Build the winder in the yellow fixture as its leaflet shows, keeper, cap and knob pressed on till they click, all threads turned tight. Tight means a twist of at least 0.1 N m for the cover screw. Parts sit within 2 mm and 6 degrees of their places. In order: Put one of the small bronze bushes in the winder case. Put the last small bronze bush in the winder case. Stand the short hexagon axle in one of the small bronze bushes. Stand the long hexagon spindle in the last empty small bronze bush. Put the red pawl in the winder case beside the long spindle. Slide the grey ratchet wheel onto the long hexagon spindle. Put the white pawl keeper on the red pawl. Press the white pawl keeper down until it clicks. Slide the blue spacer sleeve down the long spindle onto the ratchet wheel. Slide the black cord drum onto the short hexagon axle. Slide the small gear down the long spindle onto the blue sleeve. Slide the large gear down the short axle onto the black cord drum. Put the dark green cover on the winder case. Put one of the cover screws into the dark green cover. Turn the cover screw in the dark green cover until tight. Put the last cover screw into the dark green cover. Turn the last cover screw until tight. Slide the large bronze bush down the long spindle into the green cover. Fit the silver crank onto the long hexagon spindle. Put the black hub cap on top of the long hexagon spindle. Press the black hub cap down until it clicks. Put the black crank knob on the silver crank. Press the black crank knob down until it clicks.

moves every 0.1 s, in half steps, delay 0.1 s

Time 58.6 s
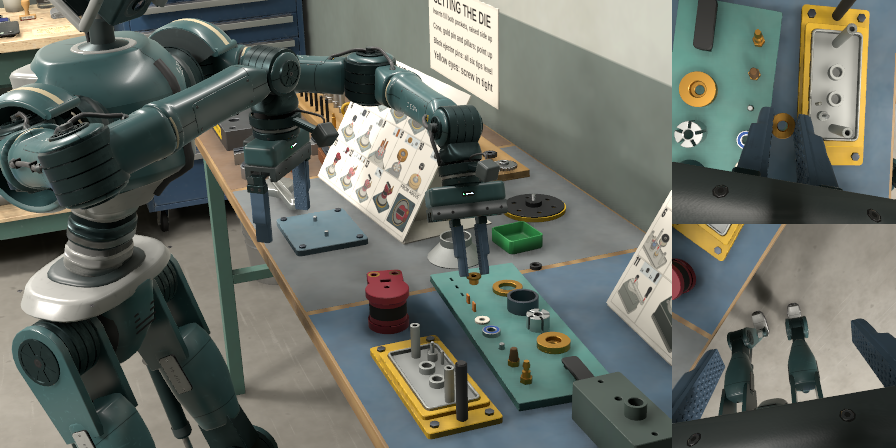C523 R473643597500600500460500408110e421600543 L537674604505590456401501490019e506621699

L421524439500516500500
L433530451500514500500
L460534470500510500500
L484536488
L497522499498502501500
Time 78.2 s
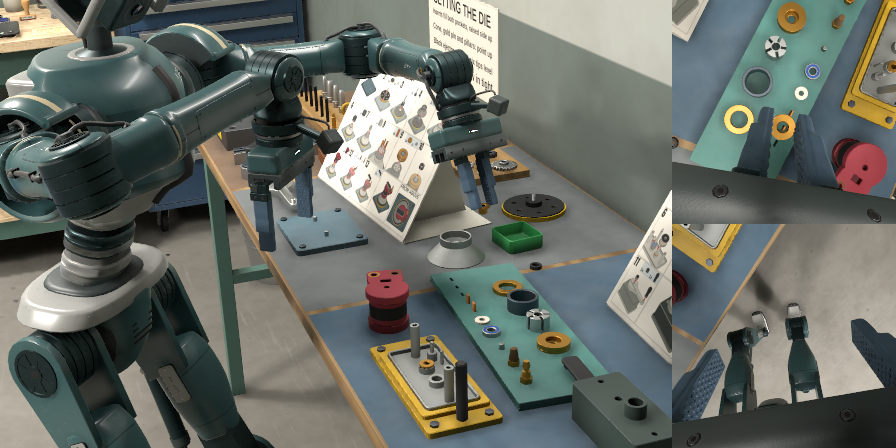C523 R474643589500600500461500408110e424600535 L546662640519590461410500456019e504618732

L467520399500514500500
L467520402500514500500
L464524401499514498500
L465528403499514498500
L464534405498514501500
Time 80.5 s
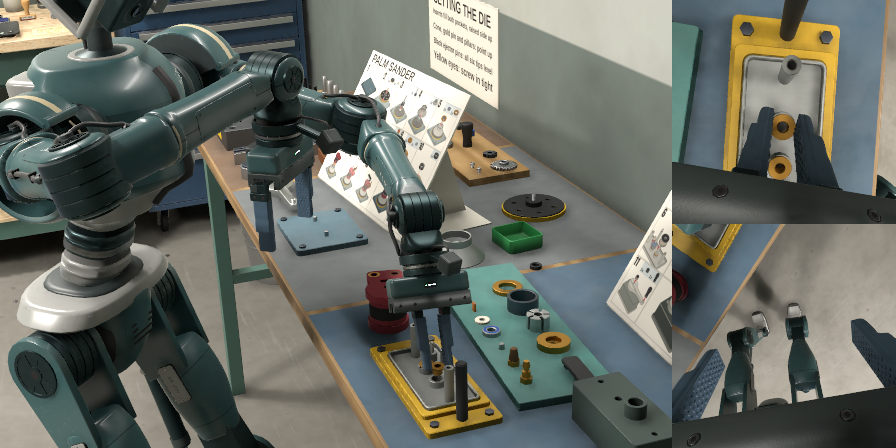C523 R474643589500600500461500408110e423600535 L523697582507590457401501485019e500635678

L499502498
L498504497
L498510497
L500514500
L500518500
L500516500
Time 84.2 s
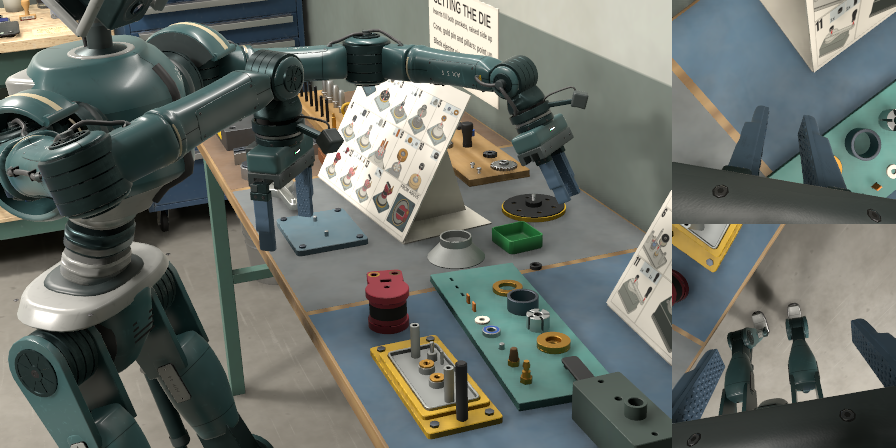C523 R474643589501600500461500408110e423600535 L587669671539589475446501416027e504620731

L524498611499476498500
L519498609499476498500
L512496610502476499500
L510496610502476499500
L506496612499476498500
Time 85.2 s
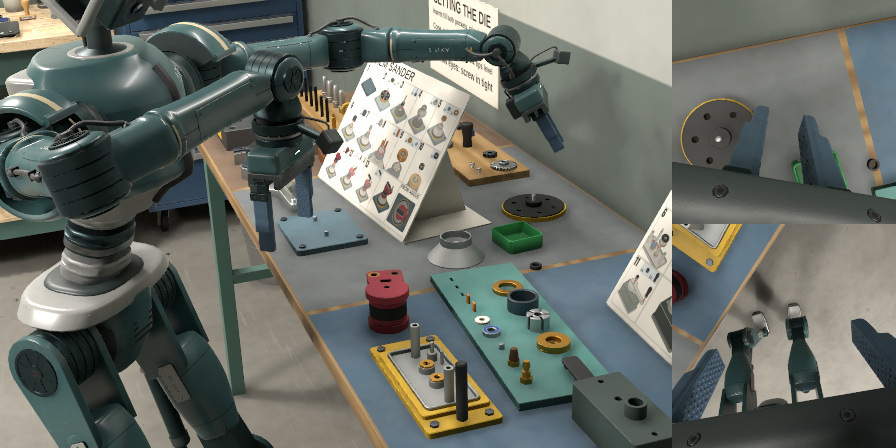C523 R474643589501600500461500408110e423600535 L592668729548588494486500401027e493620753

L479500609500478500500
L476498608500478500500
L472498608502478499500
L469500607501480497500
L466500605499480498500
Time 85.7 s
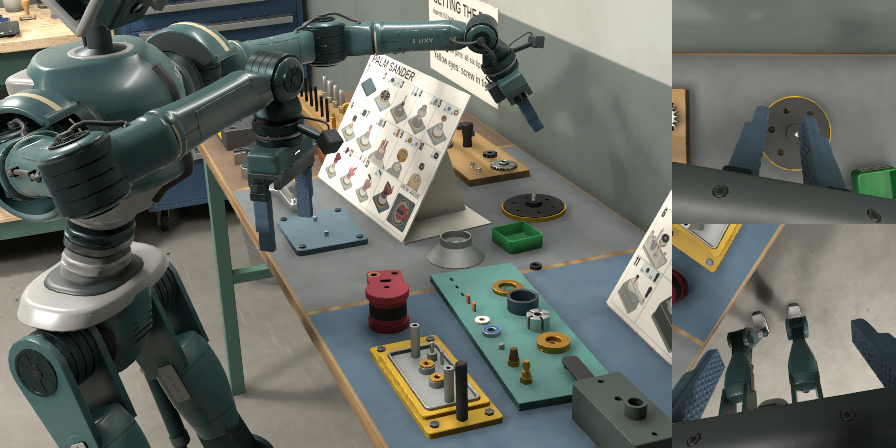C523 R474643589500600500461500408110e423600535 L585668762549587506509502400027e482619765

L460500603500480500500
L459500597502482499500
L461498589502484499500
L466500573500488500500
L474500552500492500500
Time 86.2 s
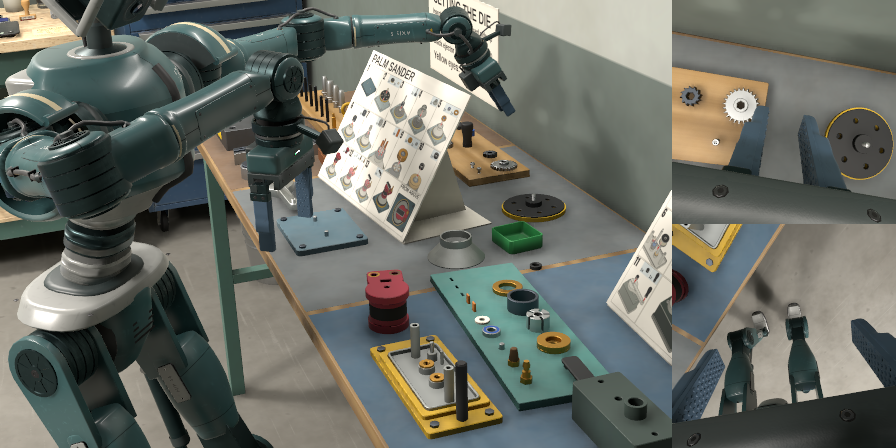C523 R474643589501600500461500408110e423600535 L576667786548587514525502403027e474619771

L485500530500494500500
L493500511
hold
hold
hold
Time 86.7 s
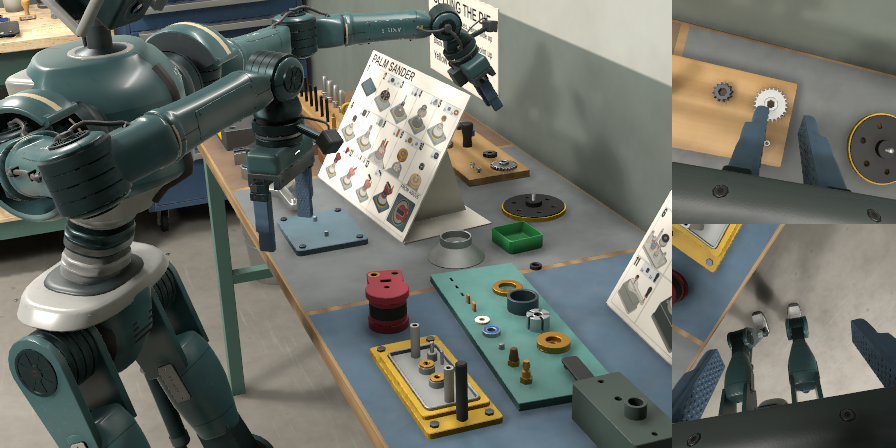C523 R474643589500600500461500408110e423600535 L571667794547587516529501404027e471618773

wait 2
B499502500
B496505500
L501500502 B493510500
B490515500
B488518500
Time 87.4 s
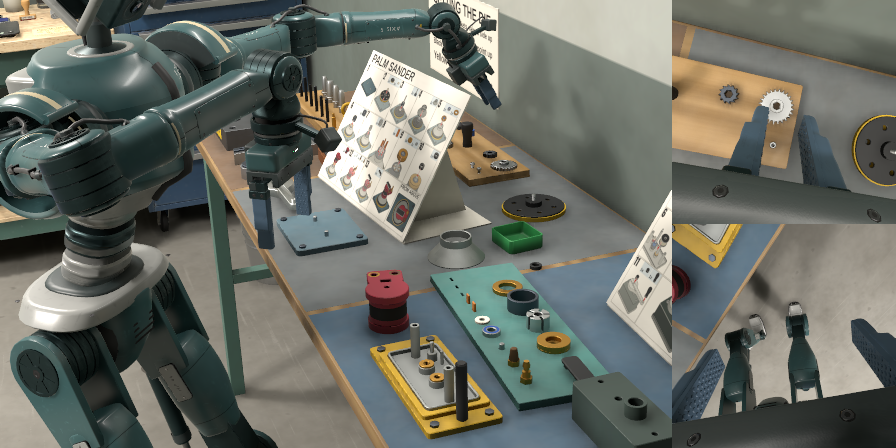C523 R474643593501600500461500408110e423600538 L571667797547587516529501404027e471618776

B485521501
B483525501
B481528500
B479531500
B478533501
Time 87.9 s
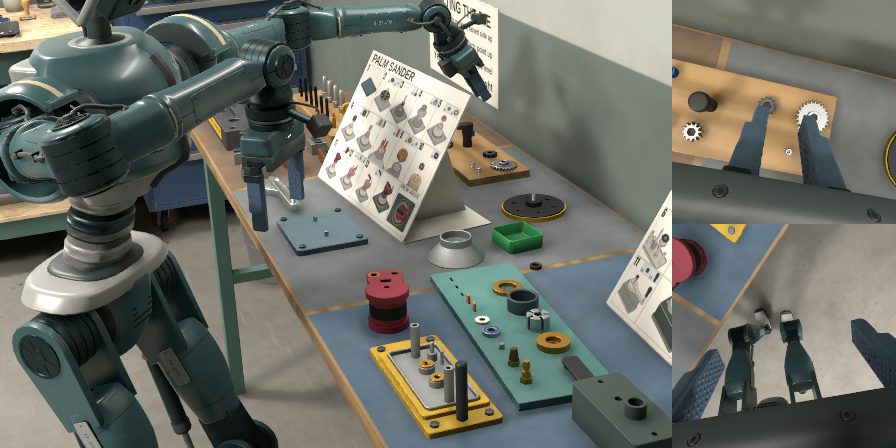C523 R470643609500600500462500408110e420600552 L567667814547587516529501404027e467618790

B476535501
B475536500
B474537500
B474538501
B474538501
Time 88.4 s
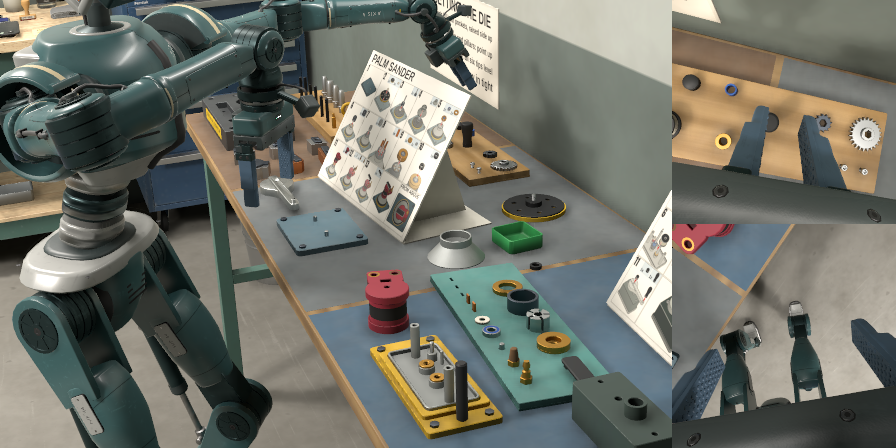C523 R465643632500600500462500408110e415600575 L562667837547587516530501404027e462618813

B475538500
B476537500
B476535501
B477533501
B479531500
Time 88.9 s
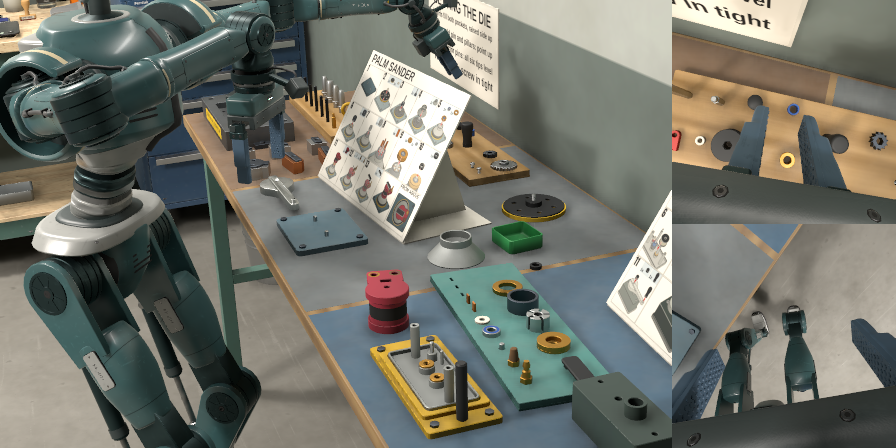C523 R461643656500600500462500408110e410600599 L557667862547587516530501405027e457618838

B481529500
B482525501
B484522501
B487519500
B490515500
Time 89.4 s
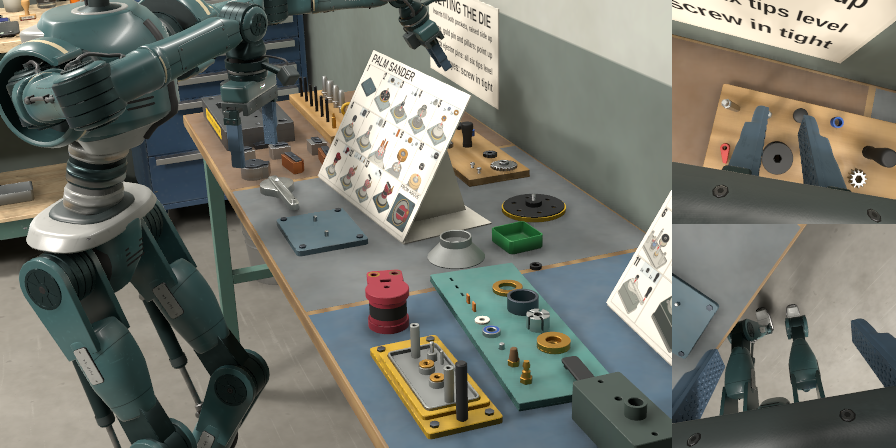C523 R457643673501600500462500407110e407600617 L552667879547587516530501405027e453618856

B493511500
B495507500
hold
hold
hold
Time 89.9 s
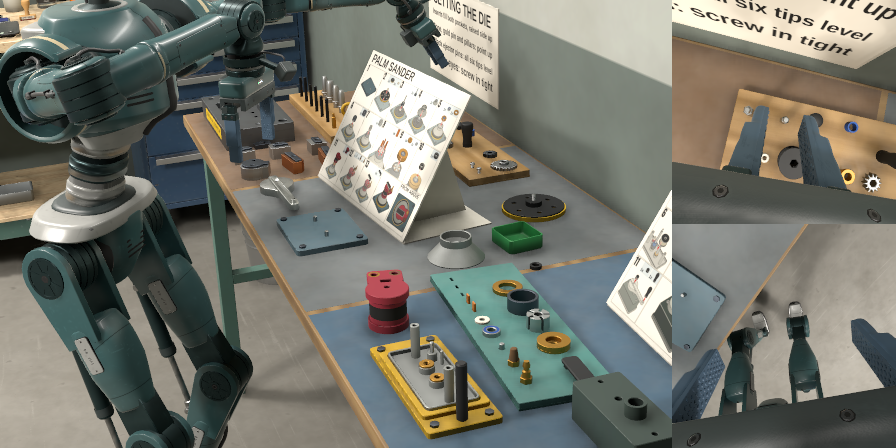C523 R456643678501600500462500407110e405600624 L551667884547587516530501405027e451618862

hold
hold
L505512497
L510526494
L516546491500502500500
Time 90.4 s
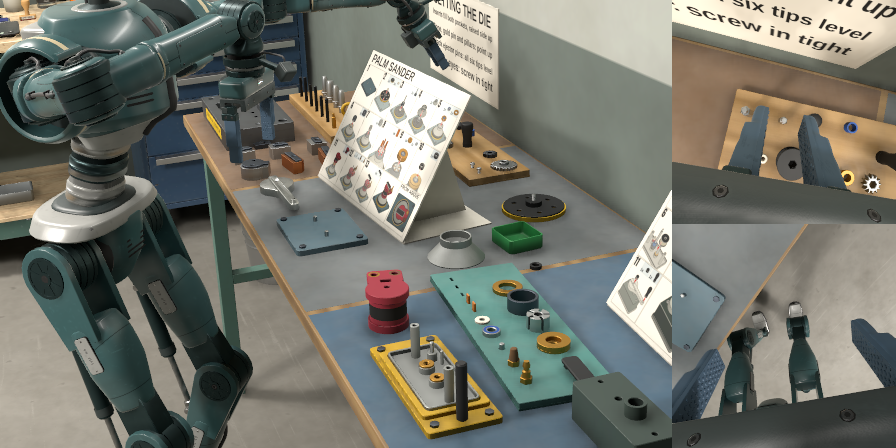C523 R456643678501600500462500407110e405600624 L552669883547587516530501405027e452619862

L515560489
L509566492500502500500
L503558498
L500544500
L500530500
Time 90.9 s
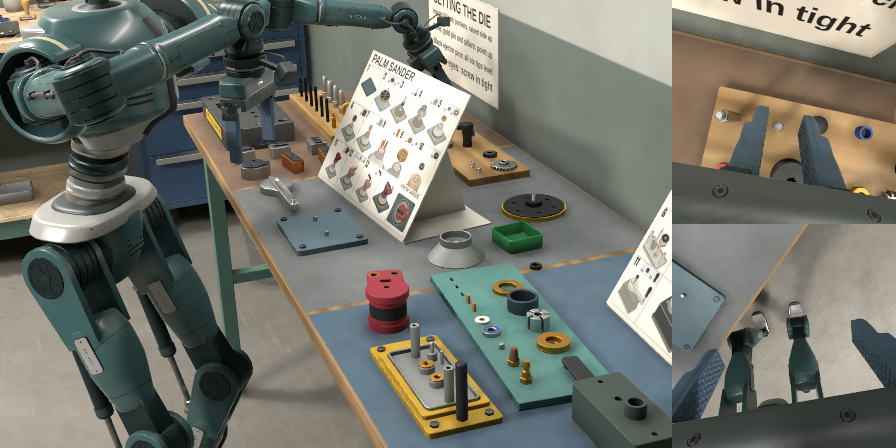C523 R456643678501600500462500407110e405600624 L555684882548587515529501404027e456622859

L500516500
hold
hold
hold
L500514500
L499530498500502500500
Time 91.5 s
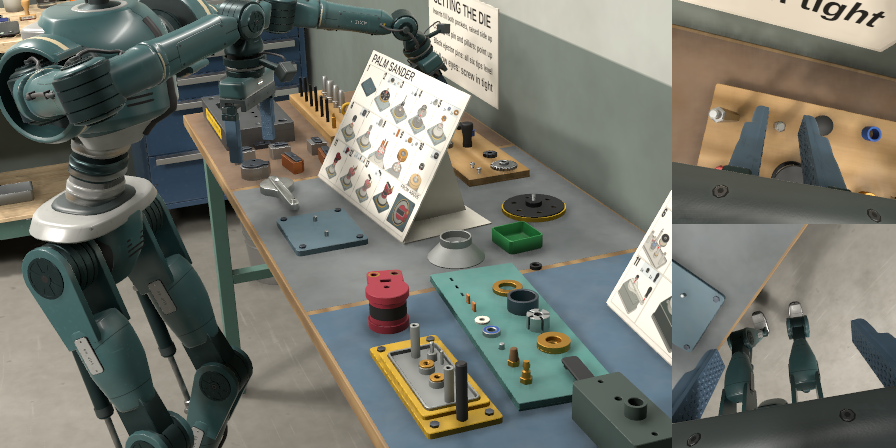C523 R456643678501600500462500407110e405600624 L555688882548587515529501404027e457624858

L499540498
L500544500
L500536500
L500524500
L500512500
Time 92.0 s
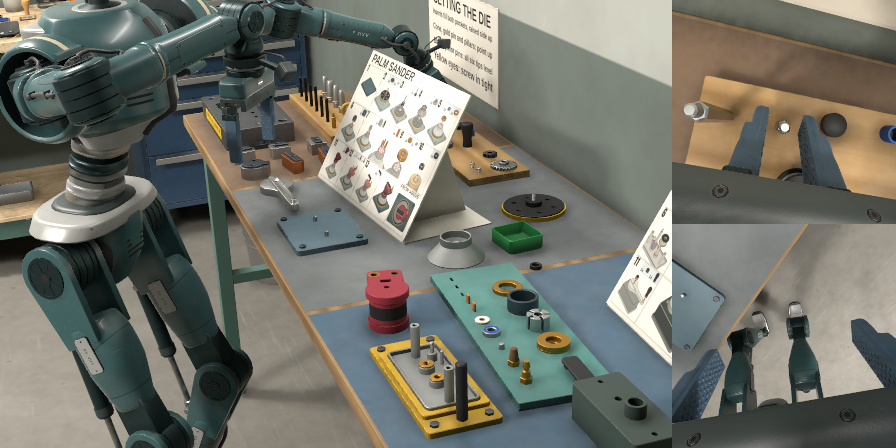C523 R456643678500600500462500407110e405600624 L554697882548587515528501404027e458627856

L500504500
hold
L500500500500500500473
hold
hold
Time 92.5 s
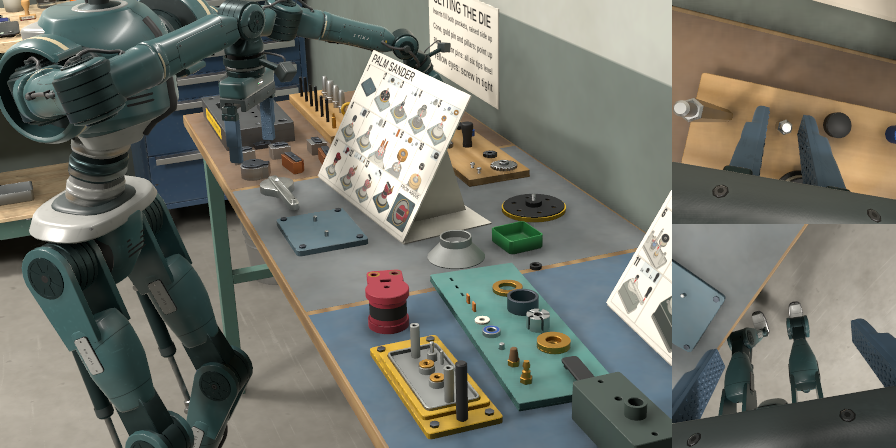C523 R456643678501600500462500407110e405600624 L554699882548587515528501404022e459628856

hold
hold
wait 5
L499502498
hold
hold
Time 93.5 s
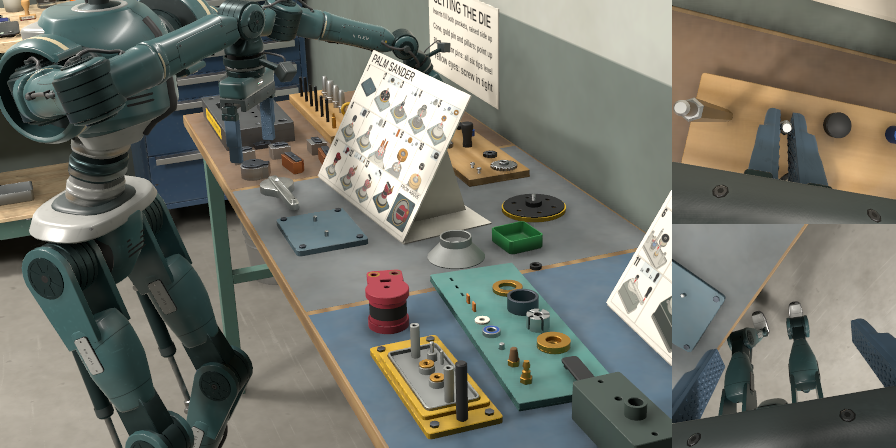C523 R456643678501600500462500407110e405600624 L554699882548586515528501404008e459628856

hold
L500482500
L500458500
L500430500
L500414500
L500410500
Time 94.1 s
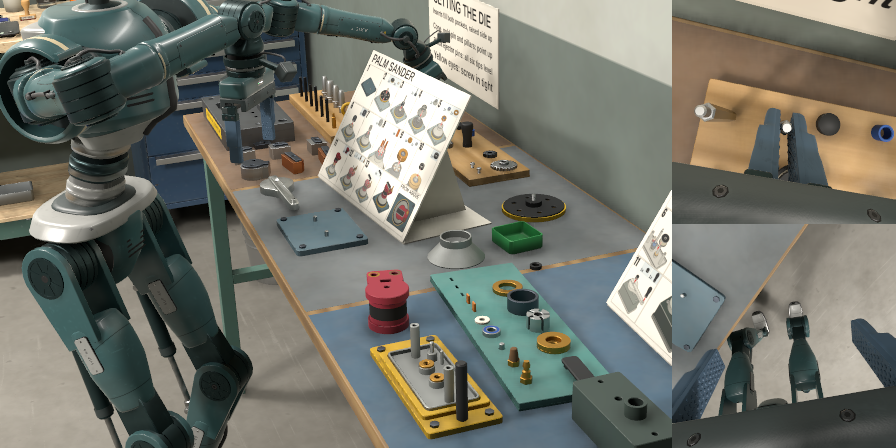C523 R456643678500600500462500407110e405600624 L554688882548587515528501404008e456623859

L501414502
L501430502
L500452500
L502474499
hold
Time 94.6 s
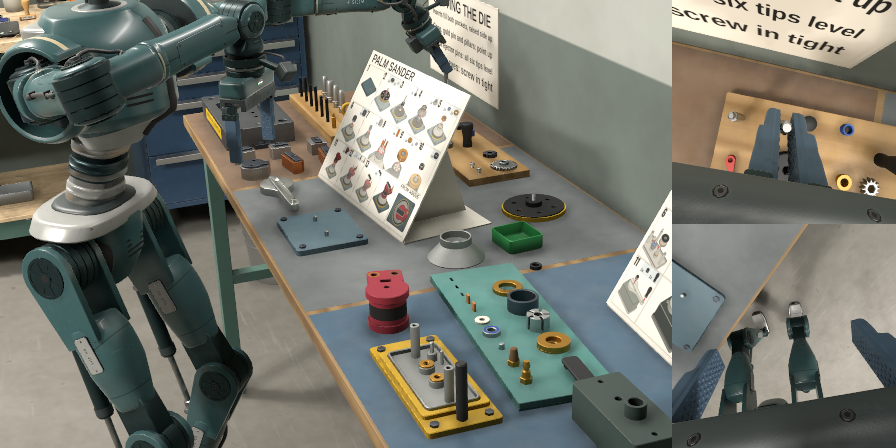C523 R456643678500600500462500407110e405600624 L555669882548587515528501404008e454619860

hold
hold
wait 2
B502497500
B505494500
B509489499
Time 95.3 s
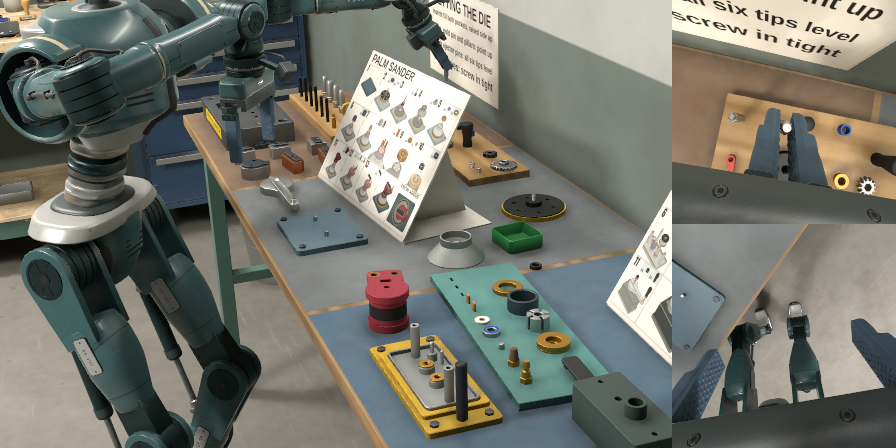C523 R456643678501600499462500407110e405600623 L555669881548587515528501404008e454620859

B512485499
B515481499
B518477499
B522473499
B524470499
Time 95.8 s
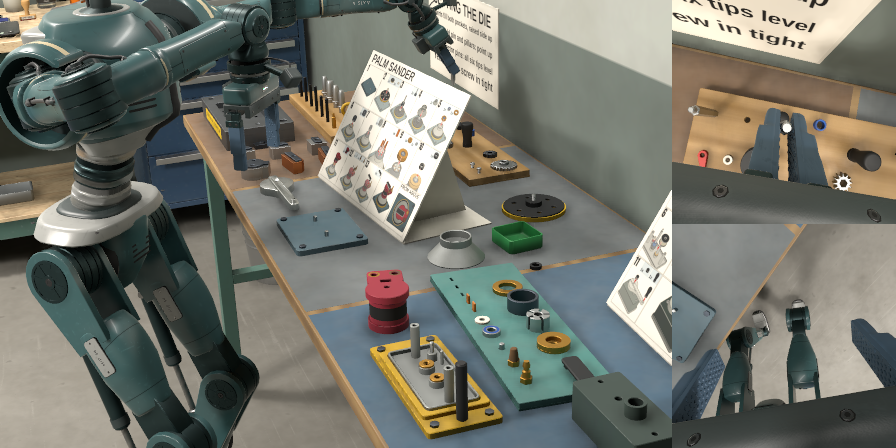C523 R459643667501600499462500408110e408600612 L558669870548587515527501404008e458620848

B526468499
B527466498
B528465498
B529463498
B530463499
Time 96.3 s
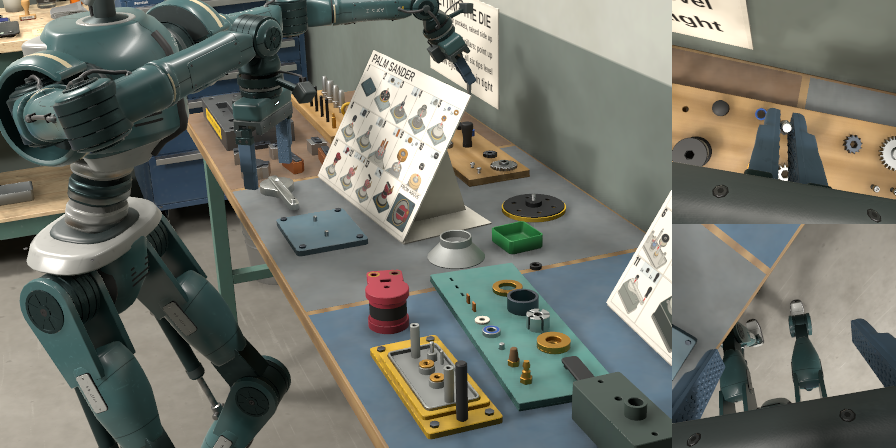C523 R466643642501600500461500408110e415600585 L567669844548587514527501404008e467620821

B530463499
B530463498
B529463498
B527466498
B526468499
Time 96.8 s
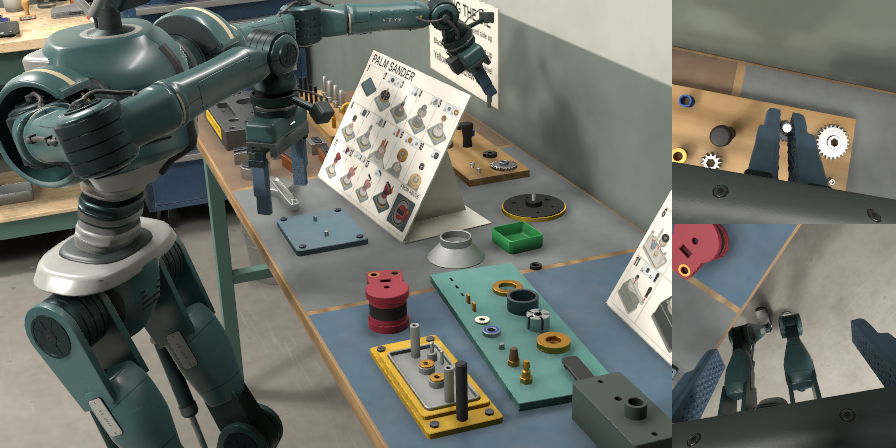C523 R472643619500600500461500408110e421600565 L574669820548587514526501404008e473620800

B524470499
B522473499
B519477499
B516480499
B512484499
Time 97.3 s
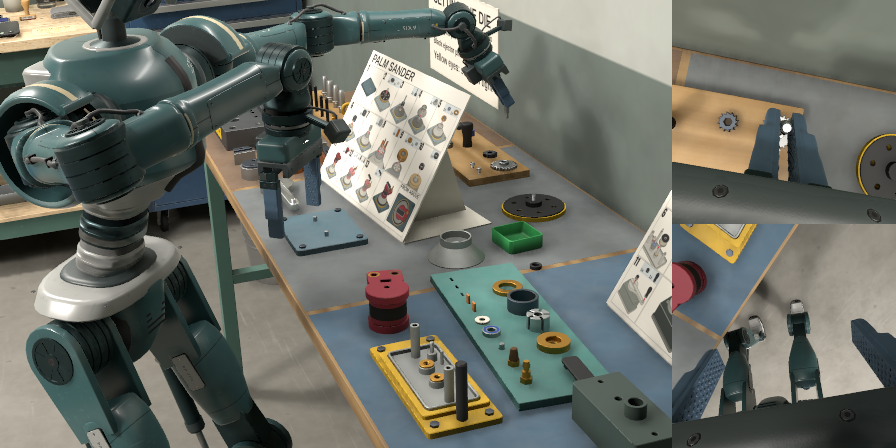C523 R478643597500600500460500408110e426600543 L581669799548587514526501403008e480620778

B509488499
B506492500
hold
hold
hold
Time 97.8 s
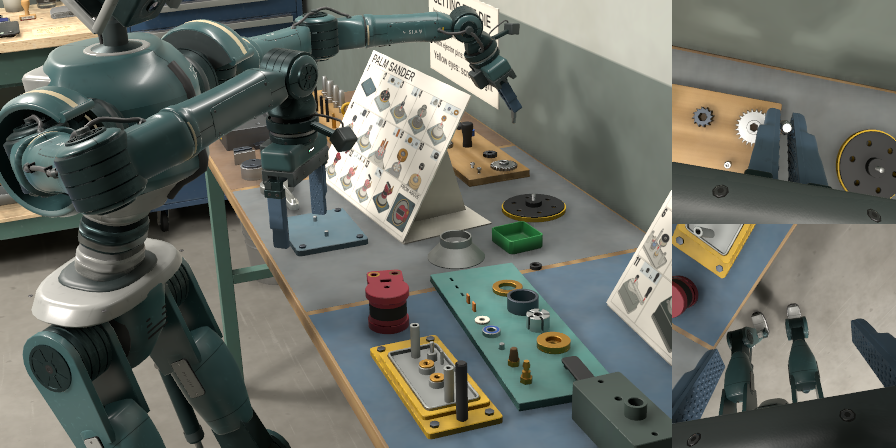C523 R479643591500600500460500408110e427600538 L582669793548587514526501403008e481620773

hold
hold
L500478496500502500500
L504460486500504500500
L513458454500510500500
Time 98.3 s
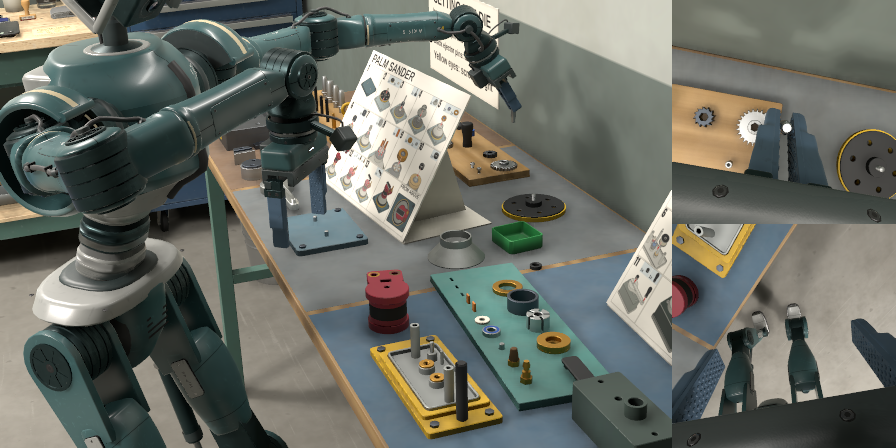C523 R479643592500600500460500408110e427600538 L582666792548587513525501403008e481619773

L521468419500518500500
L523480399500522500500
L520490394500522500500
L516498392500524500500
L511500390500524500500
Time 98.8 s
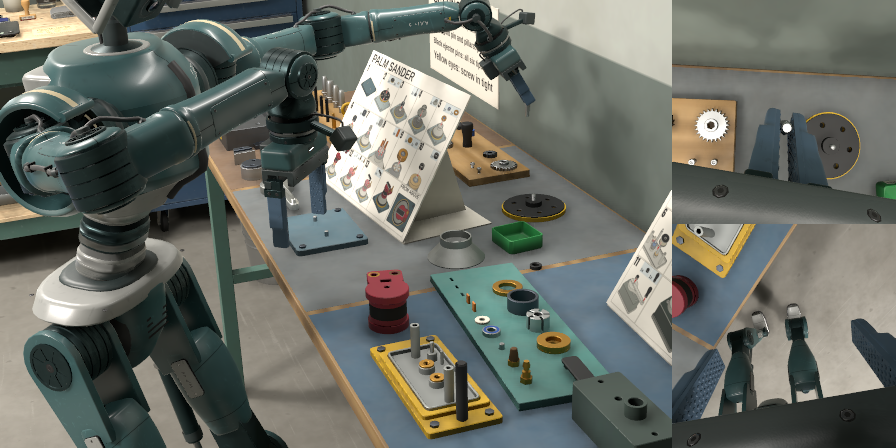C523 R479643592500600500460500408110e427600538 L587660772550587506510501400008e484619771

L509502391498526501500
L506502390498526501500
L501504389500526500500
L499504390500528500500
L496504392500528500500e522500478
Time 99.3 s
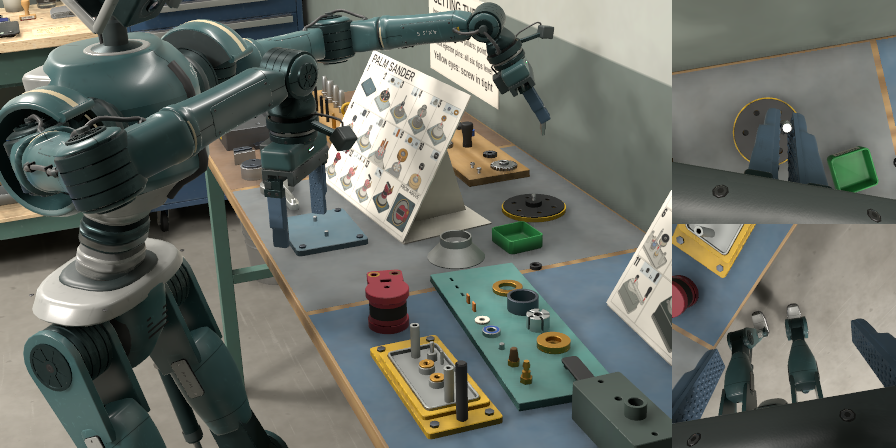C523 R479643592500600500460500408110e427600538 L589661738549587493483501401008e491620765

L493506391498528501500e521500476
L488504390498530501500e521500476
L486506391500530500500
L484504392500530500500
L480506392500530500500
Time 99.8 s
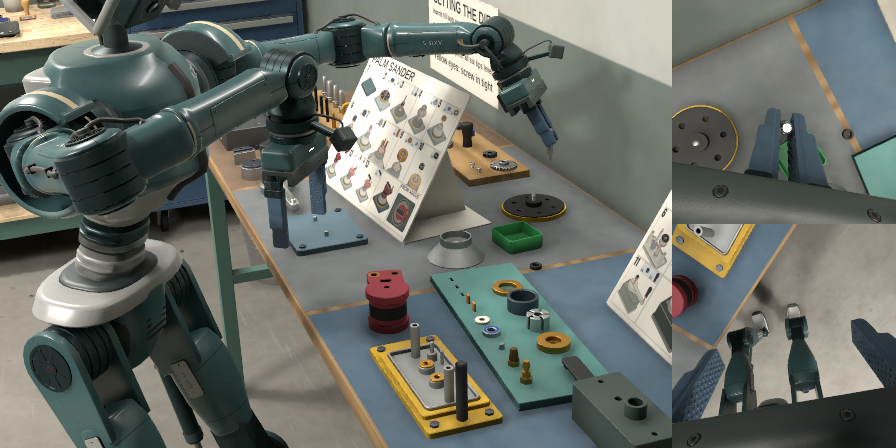C523 R479643592500600500460500408110e427600538 L587662711546587480459501409008e496621759

L478506393500530500500
L475506392498530501500
L472506394498530501500
L469504393500530500500
L468504396500530500500
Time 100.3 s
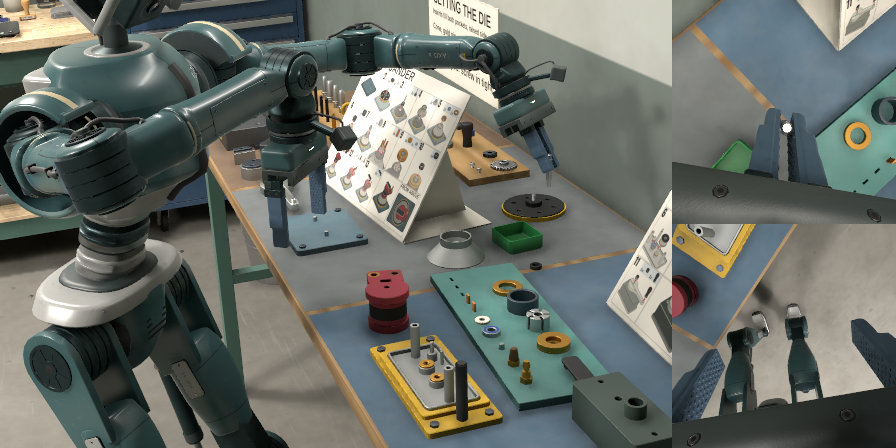C523 R479643592500600500460500408110e427600538 L580664682537587468435500424008e503623749

L466504395499530498500
L463504399499530498500
L459504397500530500500
L458506398498530501500
L457506400498530501500
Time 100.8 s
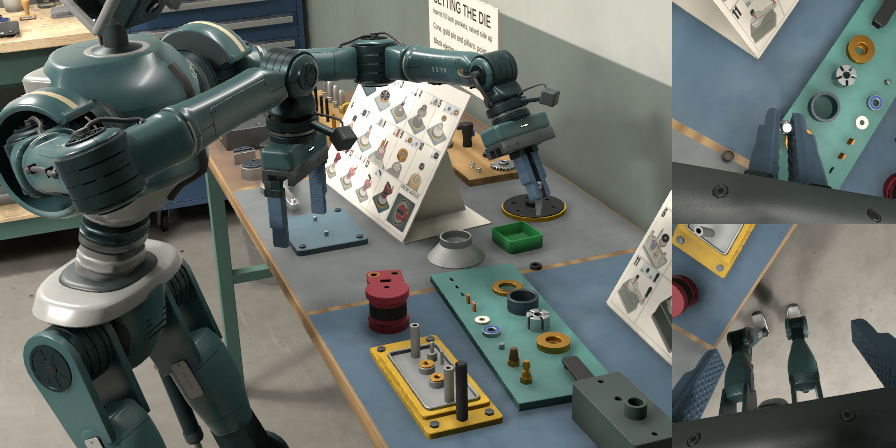C523 R479643592500600500460500408110e427600538 L570665653527587459416501446008e509624735

L456504403500530500500
L452504403500528500500
L448506405500528500500e509498435
L446506406500528500500
L445506407500528500500
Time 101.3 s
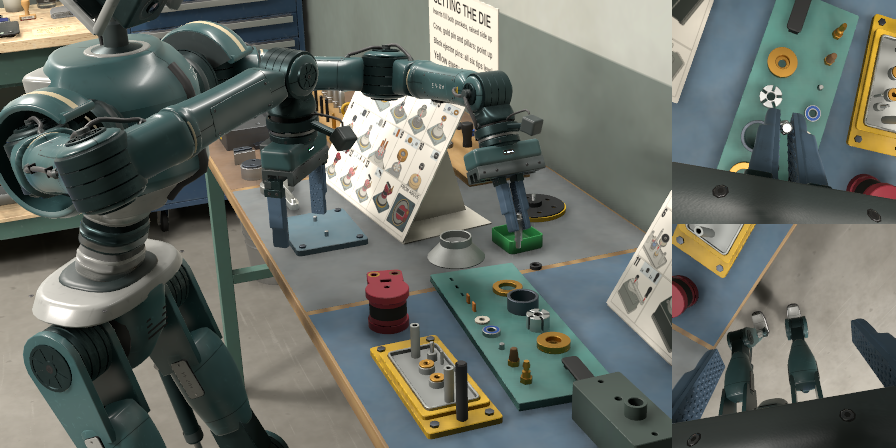C523 R479643592500600500460500408110e427600538 L557667626514587453404500471008e513626718

L441512409500526500500
L439514413500526500500
L436518417500526500500
L434524418498526501500
L434530420497524499500
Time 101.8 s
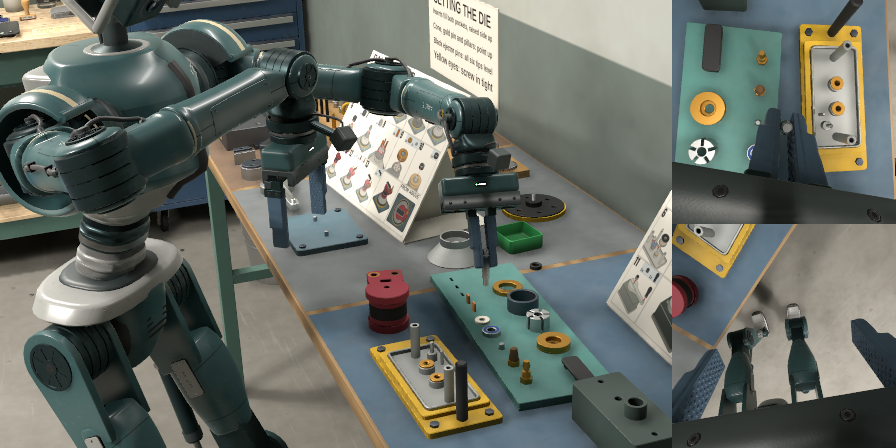C523 R479643592500600500460500408110e427600538 L539671599500587451400500499008e512628695

L434542429499522498500
L439552438500522500500
L453564453500520500500
L466568469500518500500
L482558485
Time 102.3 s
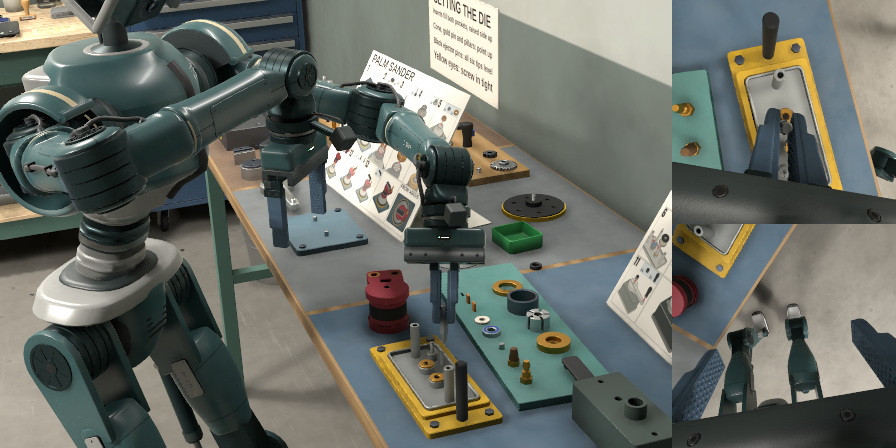C523 R479643592501600500460500408110e427600538 L524683583491587451402500518008e507634682

L494542497500504500500
L501520502
hold
L500500500
hold
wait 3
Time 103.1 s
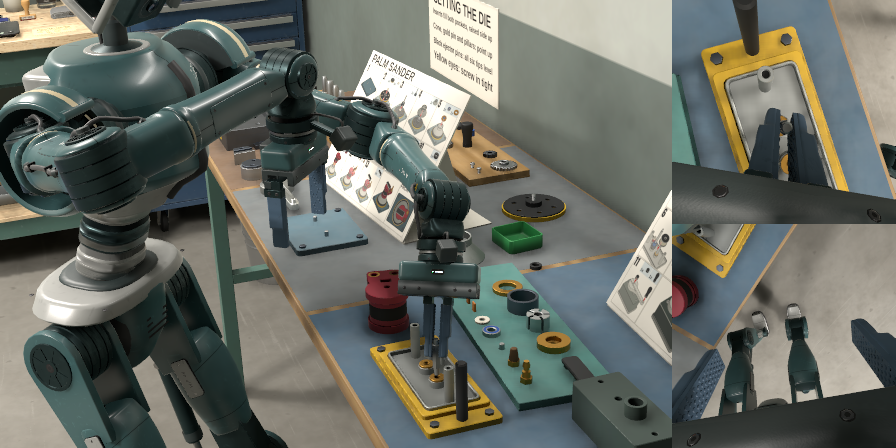C523 R479643592500600500460500408110e427600538 L522692581489587452403500523008e504638679

hold
L501498502
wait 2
L500500500
hold
L500502500500502500500
L500508500
L499514498
L499518498
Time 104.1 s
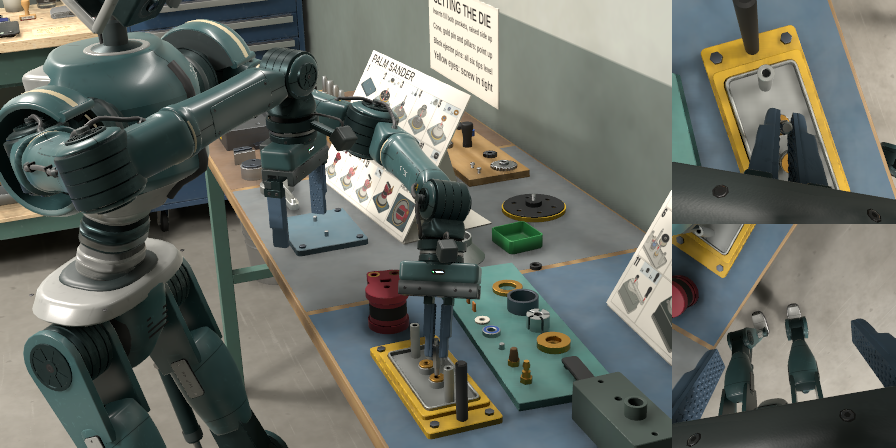C523 R479643592500600500460500408110e427600538 L522693582488587452403500524008e504639679

L500520500
L500516500
hold
hold
hold
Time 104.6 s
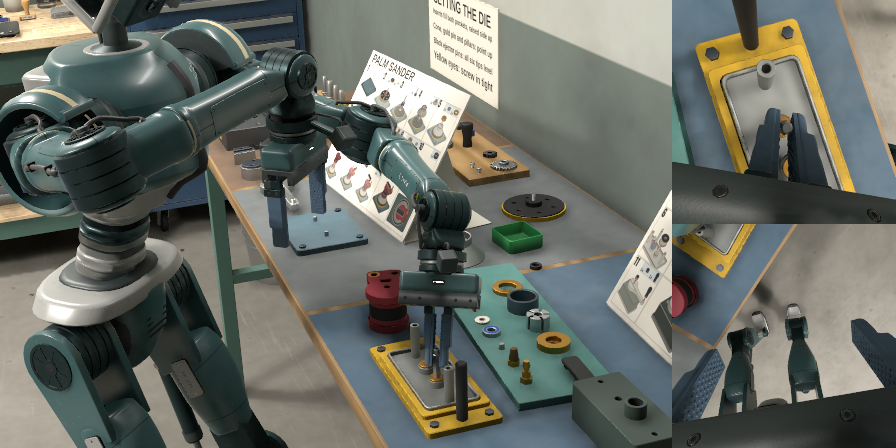C523 R479643592501600500460500408110e427600538 L522696581488587451403500524008e503640679

L500504500500500500511
hold
hold
hold
L500486500
L500464500
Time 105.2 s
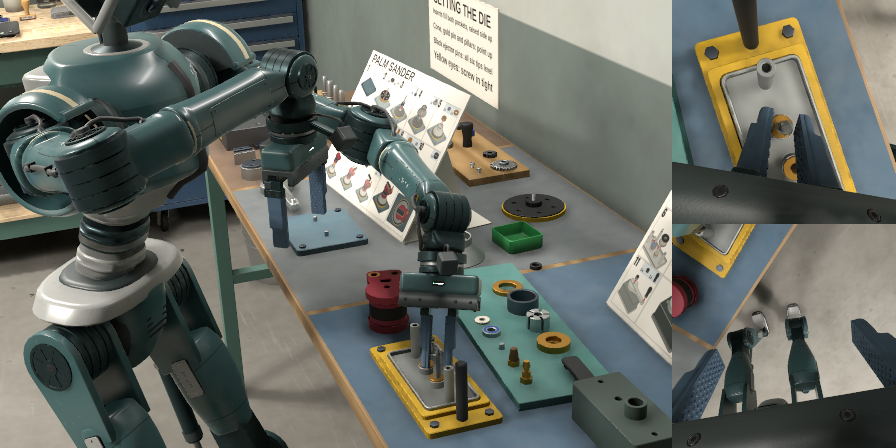C523 R479643592500600500460500408110e427600538 L522697581488587451403500524019e503640679

L511442507500494500500
L529426523500486500500
L550422538500482500512
L564432551500480500500
L572446562500478500500
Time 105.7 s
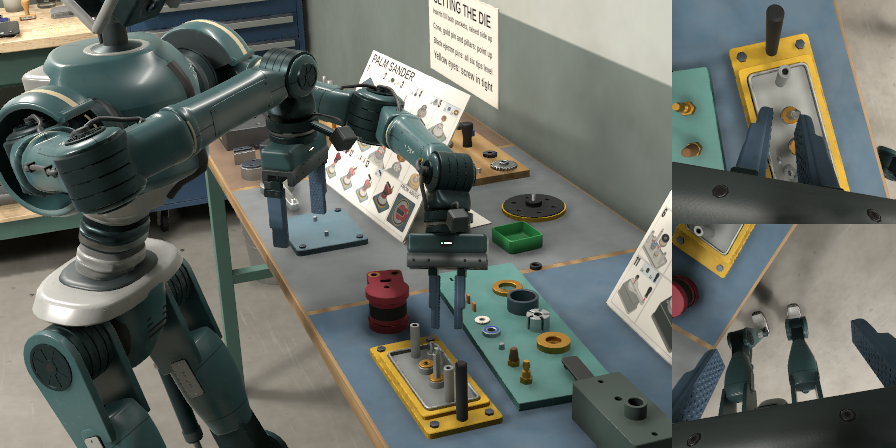C523 R479643592501600500460500408110e427600538 L528681586493587451401501515025e508633685

L575458570500476500500
L573462576500476500500
L572466578500476500500
L570472582500474500500
L568476583500474500500
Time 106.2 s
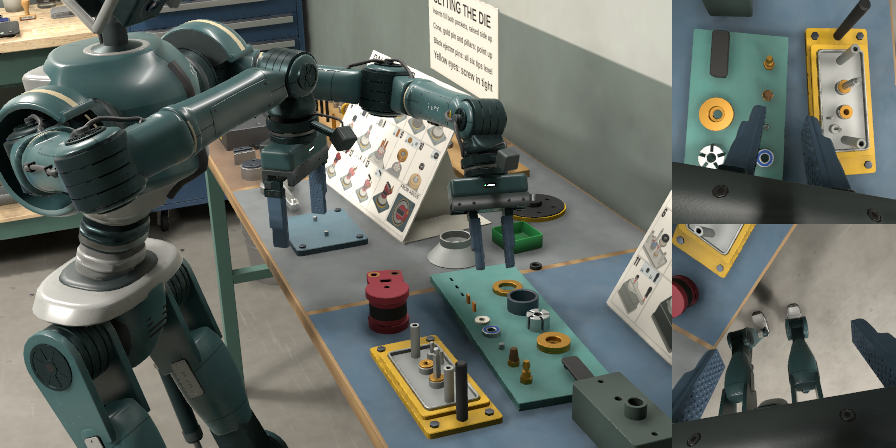C523 R479643592501600500460500408110e427600538 L548669605504587450400501493031e513627700

L566476587500474500500
L563478591500474500500
L560480593500472500500
L558482594500472500500
L555482595500472500500
